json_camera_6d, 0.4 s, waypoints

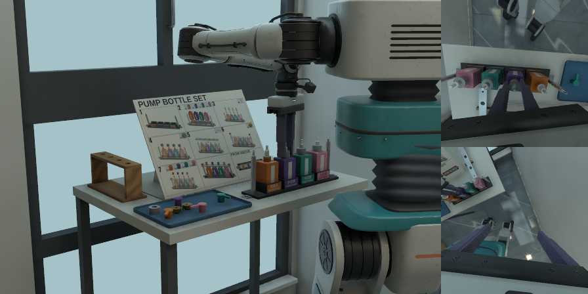R 575 -282 1541, 0 98 21, 99 -3 12, 128. L 189 14 1645, 0 98 20, -62 16 -77, 29. Base. Camera 465, 0 -98 -21
{"right": {"position": [0.575, -0.282, 1.541], "rotation": [-0.122, -0.206, 0.971, 0.993, -0.027, 0.119], "gripper": 0.128}, "left": {"position": [0.189, 0.014, 1.645], "rotation": [0.785, 0.125, -0.606, -0.619, 0.161, -0.769], "gripper": 0.029}, "base": [0.000, 0.000, 0.000]}

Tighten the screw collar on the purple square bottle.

{"right": {"position": [0.575, -0.281, 1.541], "rotation": [-0.121, -0.205, 0.971, 0.993, -0.027, 0.118], "gripper": 0.128}, "left": {"position": [0.188, 0.014, 1.645], "rotation": [0.504, 0.176, -0.846, -0.864, 0.103, -0.493], "gripper": 0.000}, "base": [0.000, 0.000, 0.000]}
